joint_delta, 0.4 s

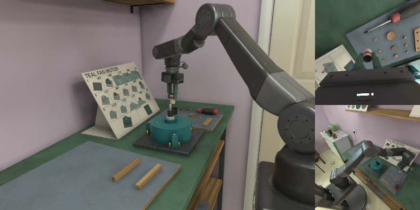R joints 35 59 42 0 78 78, 589 -453 104, 1 -1 -100, -92 39 -1, 26. Torso joints 454. Base. Camera 187 648 403, 39 -88 -28, -92 -40 -3

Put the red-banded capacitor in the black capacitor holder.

R446362700499439560474 B500500500
